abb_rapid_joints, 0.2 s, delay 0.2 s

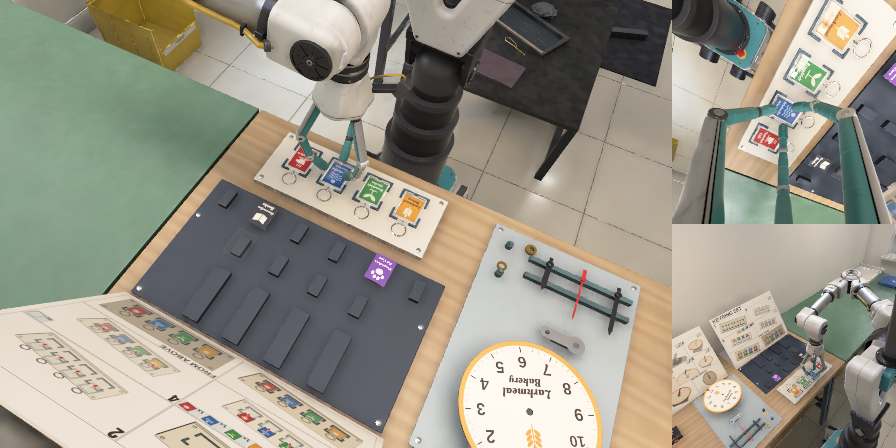R joints 105 34 -101 130 -90 81 -87, 324 -47 32, 0 0 -100, 100 5 0, 29, tips 0 -19 198, 20 9 199, -19 9 199. Torso joints 260. Camera 739 167 644, -45 -23 -87, -51 86 4
MoveAbsJ [104.8,33.6,-101.2,130.5,-89.6,80.7,-86.6], vmax, fine, tool0;
g_MoveTo 28.6;
Set_thumb [0.0,-19.1,198.3];
Set_index [19.6,9.2,199.4];
Set_middle [-19.2,9.3,199.4];
Set_torso [259.5];

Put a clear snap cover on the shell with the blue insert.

MoveAbsJ [104.1,33.5,-101.7,130.4,-90.7,80.4,-86.4], vmax, fine, tool0;
g_MoveTo 14.2;
Set_thumb [0.0,-15.6,197.4];
Set_index [10.5,5.6,197.0];
Set_middle [-10.3,6.1,197.2];
